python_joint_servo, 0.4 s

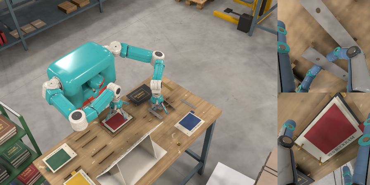R joints 86 29 -69 110 88 -94 -79, 350 -24 98, 2 1 -100, -100 5 -2, 126, tips 0 -73 123, 94 0 111, 0 72 123, -95 0 110. L joints 60 51 -56 101 -108 92 -37, 481 235 15, 7 1 -100, -7 -100 -1, 18, tips 0 16 111, 88 0 115, 0 -15 110, -88 0 115. Torso joints 429. Base. Camera 1313 -795 1494, -50 50 -71, 74 67 -4
right.servo_j([1.495, 0.498, -1.199, 1.927, 1.535, -1.635, -1.384])
right.gripper.move(0.126)
right.move_thumb(0.000, -0.073, 0.123)
right.move_index(0.094, 0.000, 0.111)
right.move_middle(0.000, 0.072, 0.123)
right.move_ring(-0.095, 0.000, 0.110)
left.servo_j([1.045, 0.886, -0.975, 1.758, -1.889, 1.607, -0.641])
left.gripper.move(0.018)
left.move_thumb(0.000, 0.016, 0.111)
left.move_index(0.088, 0.000, 0.115)
left.move_middle(0.000, -0.015, 0.110)
left.move_ring(-0.088, 0.000, 0.115)
torso.move(0.429)
base.move(0.000, 0.000, 0.000)

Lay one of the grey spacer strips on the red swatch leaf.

right.servo_j([1.494, 0.498, -1.200, 1.928, 1.534, -1.634, -1.383])
right.move_index(0.097, 0.000, 0.108)
right.move_middle(0.000, 0.071, 0.124)
right.move_ring(-0.095, 0.000, 0.109)
left.servo_j([1.116, 0.888, -0.941, 1.715, -1.772, 1.699, -0.664])
left.gripper.move(0.003)
left.move_thumb(0.000, 0.013, 0.109)
left.move_index(0.086, 0.000, 0.117)
left.move_middle(0.000, -0.010, 0.108)
left.move_ring(-0.086, 0.000, 0.117)
